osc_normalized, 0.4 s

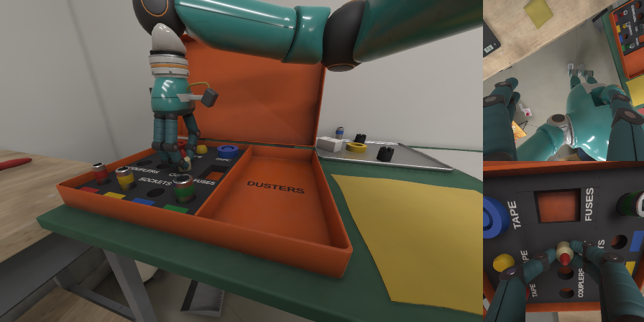R 482 -186 948, 0 -1 -100, -51 86 -1, 18, tips 0 -18 145, 12 16 147, -12 17 146. L 290 234 1353, 0 0 -100, 0 -100 0, 126, tips 0 75 145, 12 -74 147, -12 -74 147. Base. Head -43 23. Camera 176 -63 1072, 67 -63 -39, -68 -73 0

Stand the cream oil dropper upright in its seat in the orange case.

[0.000, 0.000, -0.012, 0.000, 0.000, 0.000, 0.96, 0.000, 0.000, 0.000, 0.000, 0.000, 0.000, 0.000, 0.000, 0.000, 0.000, 0.000, 0.000, 0.000, 0.000, 0.000, -1.00, 0.000, 0.000, 0.000, 0.000, 0.000, 0.000, 0.000, 0.000, 0.000, 0.000, 0.000, 0.000, 0.000, 0.000]
